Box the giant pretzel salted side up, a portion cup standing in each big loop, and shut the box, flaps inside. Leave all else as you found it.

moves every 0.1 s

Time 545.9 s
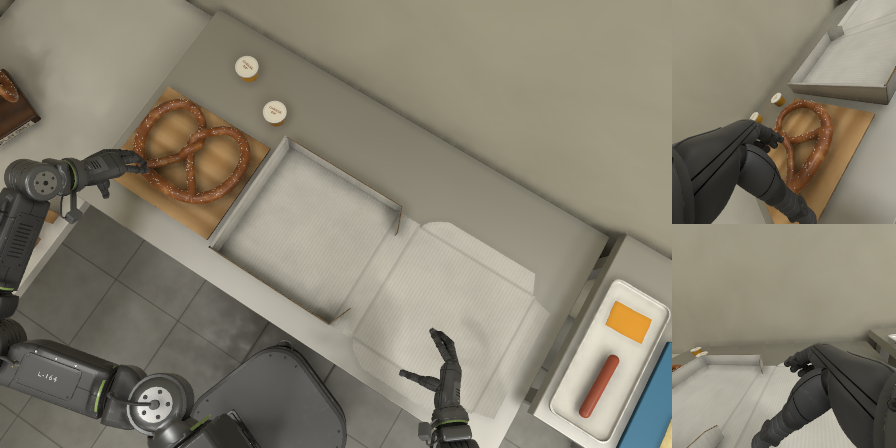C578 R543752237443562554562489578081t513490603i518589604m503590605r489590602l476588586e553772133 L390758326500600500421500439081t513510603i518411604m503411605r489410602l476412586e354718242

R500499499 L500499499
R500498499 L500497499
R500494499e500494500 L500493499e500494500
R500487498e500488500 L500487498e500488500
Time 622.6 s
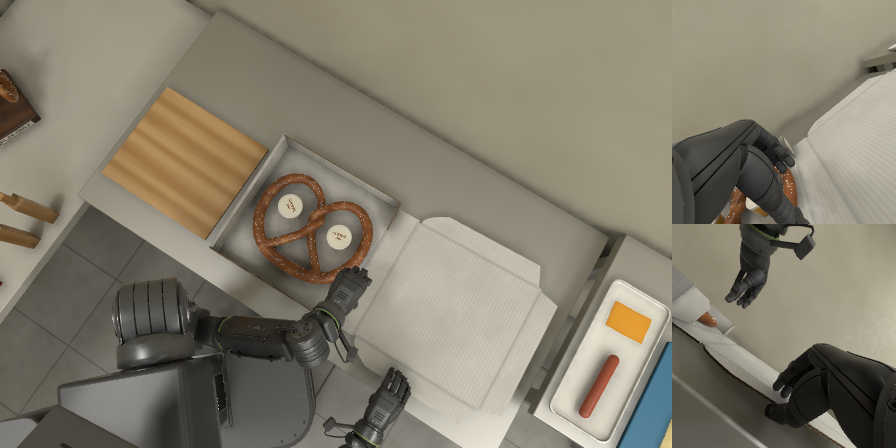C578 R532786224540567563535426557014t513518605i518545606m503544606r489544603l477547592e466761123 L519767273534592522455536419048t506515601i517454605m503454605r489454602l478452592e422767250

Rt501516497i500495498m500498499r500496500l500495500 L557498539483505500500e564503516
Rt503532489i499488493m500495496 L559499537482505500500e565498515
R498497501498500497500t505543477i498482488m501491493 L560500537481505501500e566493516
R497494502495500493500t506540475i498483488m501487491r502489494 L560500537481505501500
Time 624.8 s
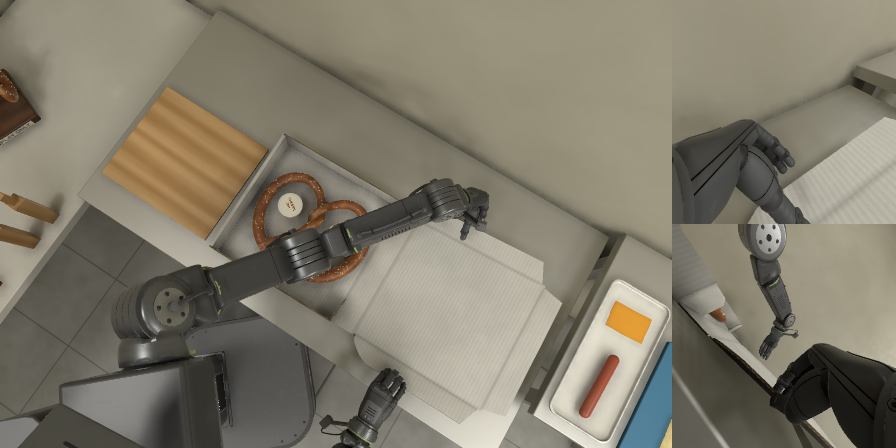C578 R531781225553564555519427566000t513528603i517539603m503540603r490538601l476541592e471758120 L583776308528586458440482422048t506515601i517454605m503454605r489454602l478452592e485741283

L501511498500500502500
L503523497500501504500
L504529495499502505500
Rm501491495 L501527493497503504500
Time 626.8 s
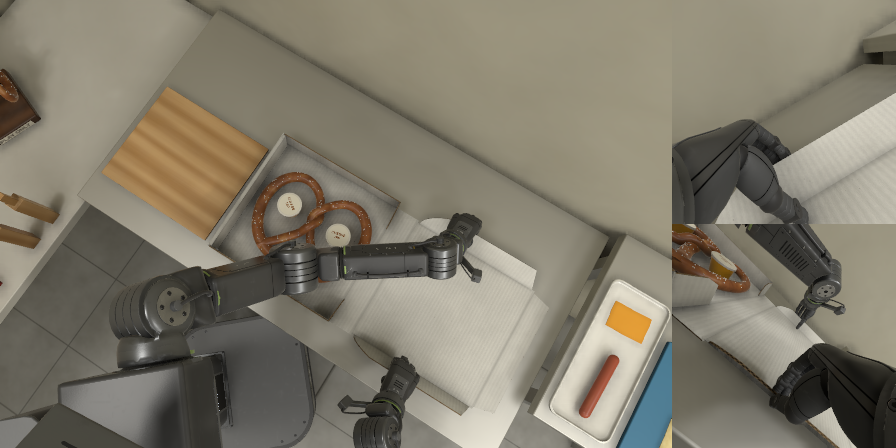C578 R534784228508599511552486584000t513528603i517538603m505540603r490538601l476541592e515725130 L581788301529596500451515414042t506508603i518454605m503454605r489454602l477451592e481747278

L493493487518494490500t500509497l503502501
L491491484519494489500t501503498l504503500
R500504498499501502500 L489491479519494488500t501497501l502506499
L487491476518495489500t501493502l501510497
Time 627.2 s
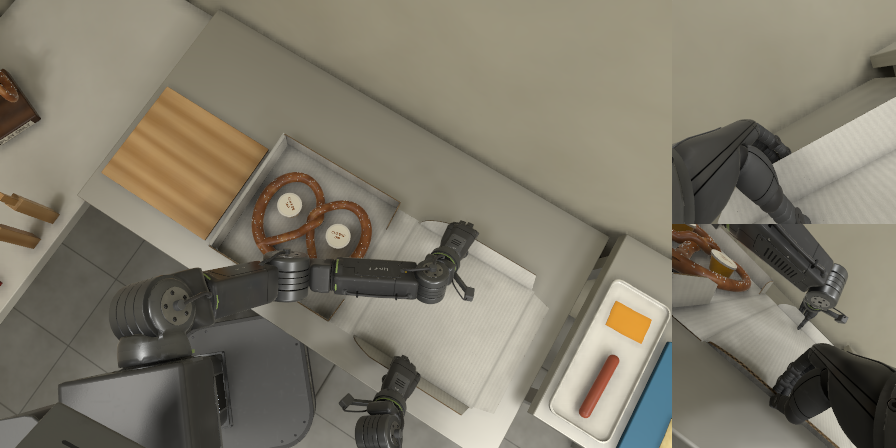C578 R534784228507599510552488585000t513528603i517538602m505540603r490538601l476541592e516724131 L579785298539590521459537417045t507511602i519454605m503454605r489453602l479448593e476752275

L485495473511497493500
L484499474502499498500t499506499
L487504478493501504500
L490507483487503508500t499507498i499505498r501501500l501507498
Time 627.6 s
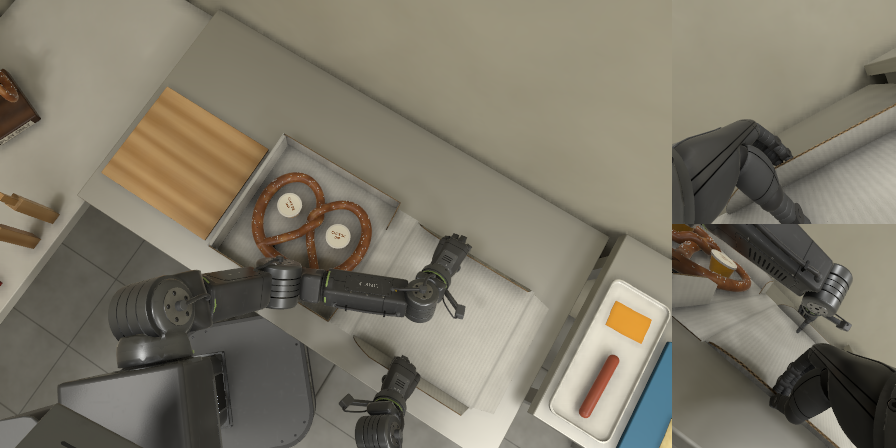C578 R534784228507599510552488585000t513528603i517538603m505540603r490538601l476541592e516724131 L574784291540589522460539417047t506514601i519456605m503453605r489452602l479453592e472756272

L492509487484504510500i499506498m500502500r501503500
L494510490483505511500m500504500r501505499l500505498
L496511493482505511500m500506499r501508498l500503499
L497512495482505511500i500502499m500509497r501511496l500501499
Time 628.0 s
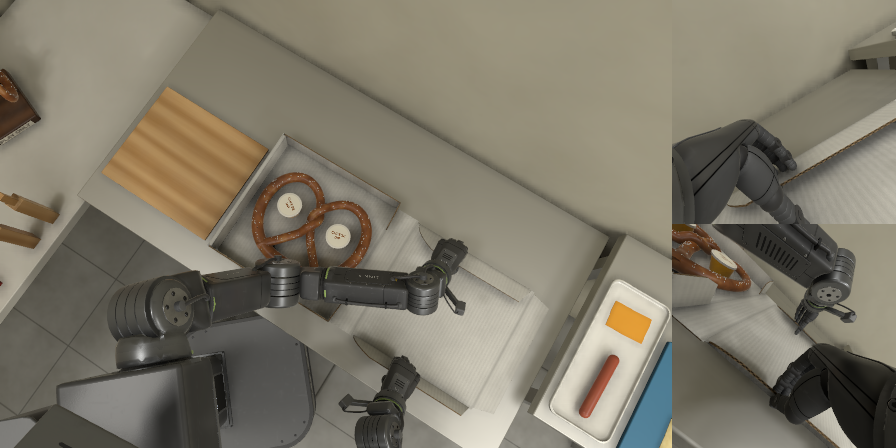C578 R534784228507599510552488585000t513528603i517538603m505540603r490538601l476541592e516724131 L572787288530595503451518414047t506515601i518461603m503451608r490452604l480458590e472755272

L498511496487503508500m501512495r501511495
L499508497493502504500r501506497
L499504497501499499500m501510496r501503498
L500500498508497495500m500508497r500502499
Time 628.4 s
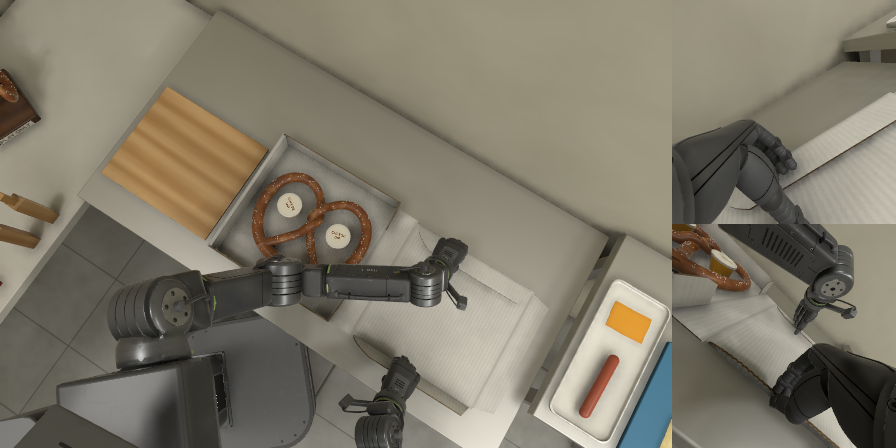C578 R534784228507599510552488585000t513528603i517538603m505540603r490538601l476541592e516724131 L572788287527596497450511414044t506515601i519460603m504457604r491462599l480459589e473755273

L501497499512496492500
L502494501514496491500
Ri498482489r502492496 L503493504515496491500
L504493506516496490500m500501500r500499500e500500500
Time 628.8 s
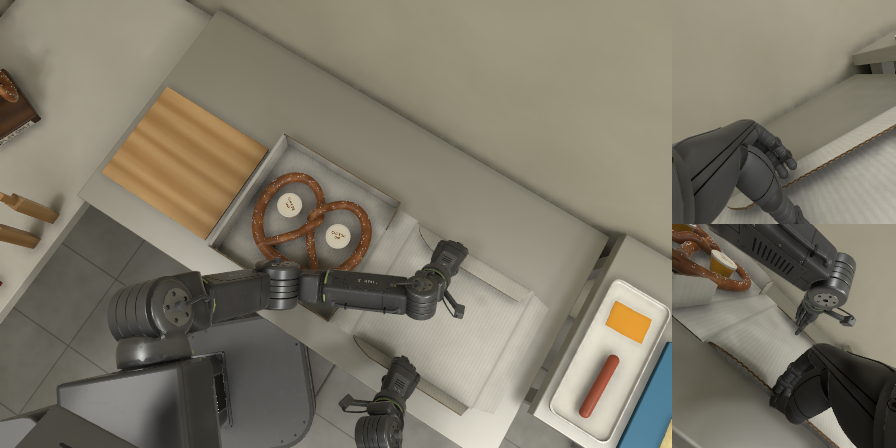C578 R534784228507599510552488585000t513528603i517538603m505540603r489538601l476541592e516724131 L573785288536592514456530416042t506515601i519460603m504462603r491464598l480459589e471756271

L506494509516495490500m500500499r500499501e502499501
L507494510515496490500
L506496507510497493500
hold
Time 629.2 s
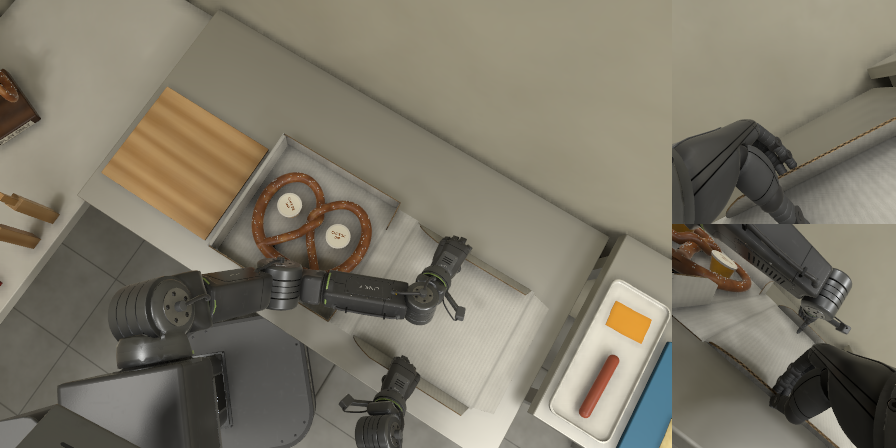C578 R534784228507599510552488585000t513528603i517538603m505540603r488538602l476541592e516724131 L575783292543586528463546419042t506515601i519460603m504462602r491462599l480459589e472756271

Lm500500501
L500500500
hold
Ri498482488m499491495r504491495
